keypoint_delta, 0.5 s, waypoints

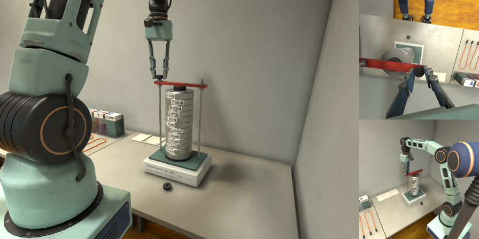R -77 63 779, 0 100 0, -100 0 6, 29. Base. Camera 465, 0 31 95, 100 -2 0

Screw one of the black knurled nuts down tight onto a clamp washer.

R499500500471500468532500532
